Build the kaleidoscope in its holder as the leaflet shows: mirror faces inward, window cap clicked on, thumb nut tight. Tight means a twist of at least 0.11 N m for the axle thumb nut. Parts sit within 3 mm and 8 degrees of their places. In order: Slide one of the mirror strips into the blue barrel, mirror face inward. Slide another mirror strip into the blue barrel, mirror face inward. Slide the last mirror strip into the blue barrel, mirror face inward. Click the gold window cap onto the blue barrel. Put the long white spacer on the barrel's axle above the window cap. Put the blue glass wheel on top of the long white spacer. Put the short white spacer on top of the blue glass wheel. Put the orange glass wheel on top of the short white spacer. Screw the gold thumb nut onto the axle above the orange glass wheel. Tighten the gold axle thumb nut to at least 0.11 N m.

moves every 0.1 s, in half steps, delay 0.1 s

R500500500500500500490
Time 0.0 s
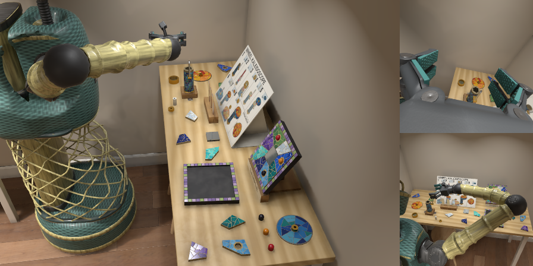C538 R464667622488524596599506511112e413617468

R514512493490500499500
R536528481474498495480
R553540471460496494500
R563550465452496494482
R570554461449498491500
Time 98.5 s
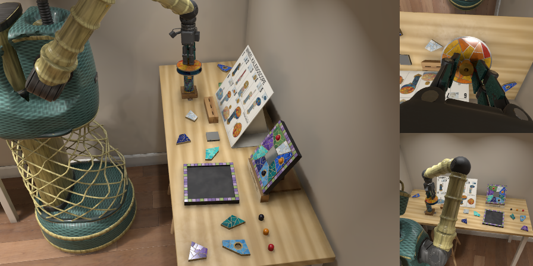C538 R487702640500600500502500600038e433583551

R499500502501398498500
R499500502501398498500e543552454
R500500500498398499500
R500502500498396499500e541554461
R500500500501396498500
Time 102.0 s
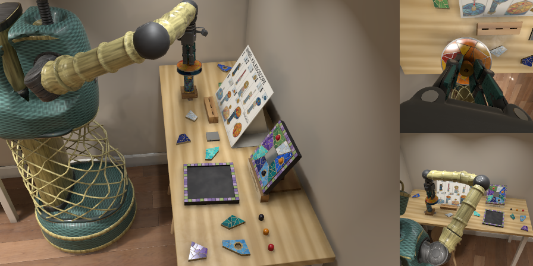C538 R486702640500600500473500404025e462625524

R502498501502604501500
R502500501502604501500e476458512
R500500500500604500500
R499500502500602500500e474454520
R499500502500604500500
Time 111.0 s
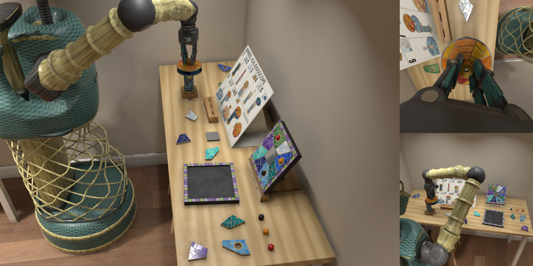C538 R486702640500600500406500534025e451605532

R499498502499604502500e464450536
R500498500501602502500
R500498500502602501500e460450541
R499498502500604500500
R499498502499604502500e455450552
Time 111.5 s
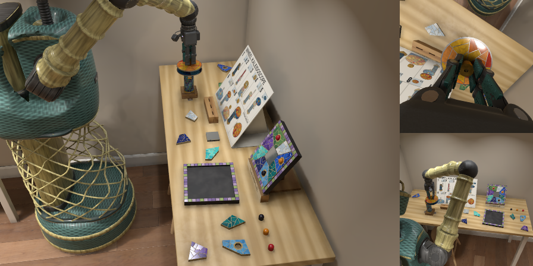C538 R486702640500600500479500598025e441591542

R499498502501604502500
R500498500502604501500e449456559
R499498502500604500500
R499498502500604500500e447462569
R499498502500604500500
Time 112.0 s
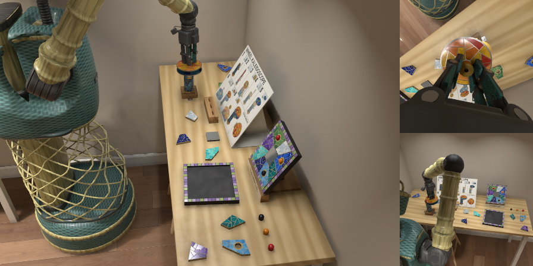C538 R486702640500600500572500570024e427578560

R500500500500604500500e447470575
R498498501499602502500
R498498501499590502500
R499498502500550500500
R500498500500514500500
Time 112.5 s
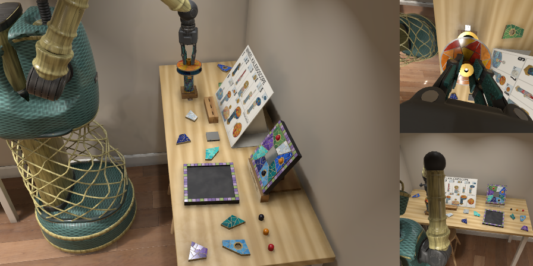C538 R486702641500600500599500487024e413571580

hold
hold
hold
hold
hold
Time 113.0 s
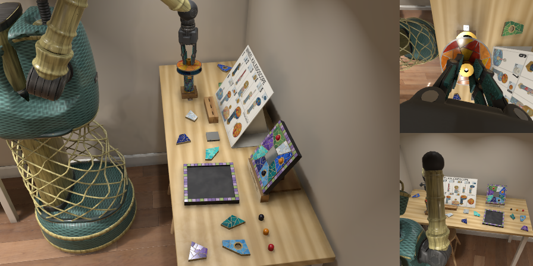C538 R486702640500600500599500485024e412570581

R500498500500500500513
hold
hold
hold
hold
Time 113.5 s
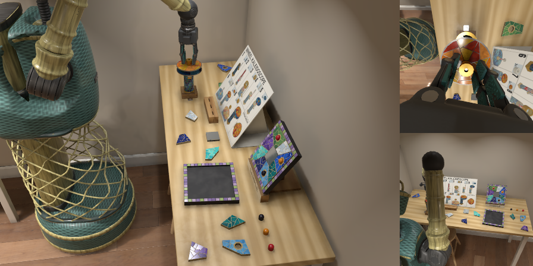C538 R486702640500600500599500485038e412570581

R498500499500472500500e517506474
R498500501500426500500
R501502498500398500500e556524420
R502500499500392500462
R502500501501422498500e543524439
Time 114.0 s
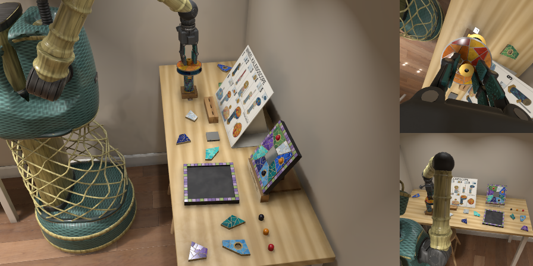C538 R486702640500600500591500542037e419573571

R499500502501466498500
hold
hold
R499500502500520500500
R498500501500548500500
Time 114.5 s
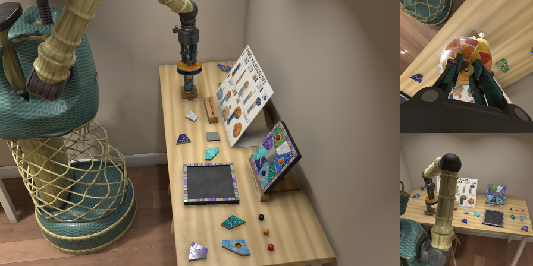C538 R487702640500600500579500562024e424576563

R498500501500564500500e467482545
R498500501499568502500
R500500500499558502500
R499500502500540500500
R499500502500530500500
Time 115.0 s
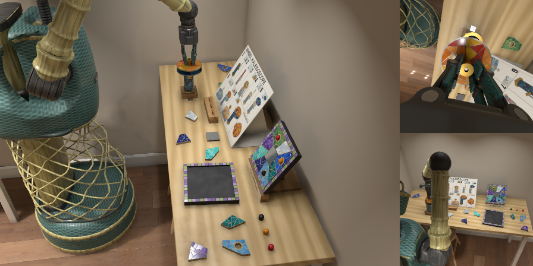C538 R486702640500600500599500512024e416572574

R499500502500528500500e489496518
R499500502500530500500
R499500502500528500500
R499500502500522500500
hold
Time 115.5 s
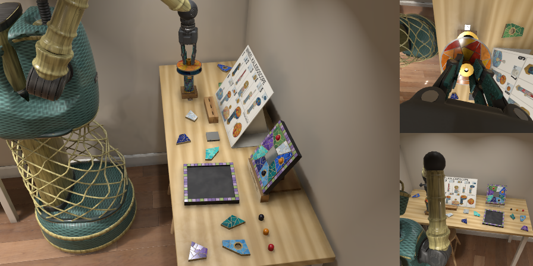C538 R486702640500600500599500488025e413571580

hold
R500500500502502501517
hold
hold
R499500502500502500500
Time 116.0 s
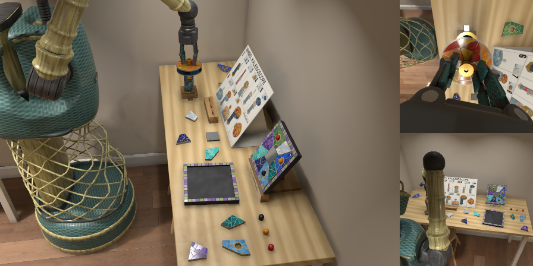C538 R486702640500600500599500485042e412570581

R498492499
R495464497
R486436490500500500513e463478476
R464422478e442468460
R444426469500500500522e428464452
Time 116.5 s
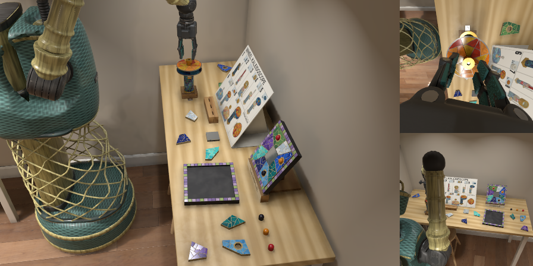C538 R484692639500600500599500485050e407568578

R437434465e426468451
R443444466499500502506e433474455
R453456473e447480465
R468470481e461488475
R484486492e481494487
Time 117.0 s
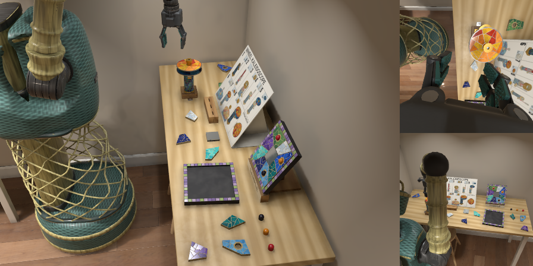C538 R469677630500600501599500484070e389559566

R494496498e497500497
Re502500501
hold
hold
hold
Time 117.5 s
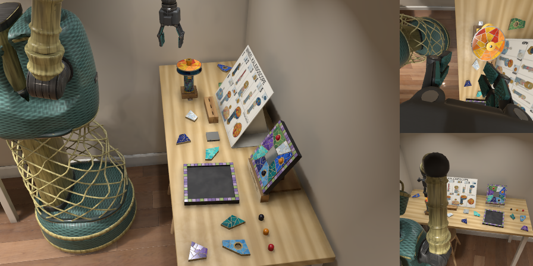C538 R468676630500600501599500484070e386559564

R502500501
hold
hold
hold
hold
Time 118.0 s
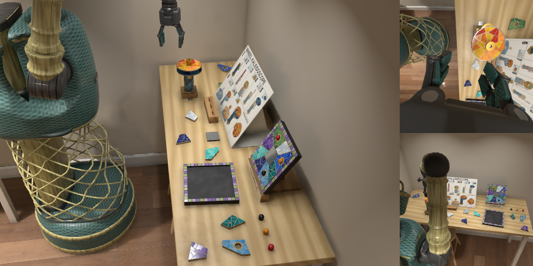C538 R468676630500600501599500484070e386559564

hold
hold
hold
hold
hold
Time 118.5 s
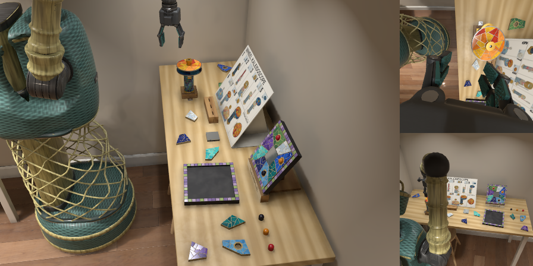C538 R468676630500600501599500484070e386559564

done
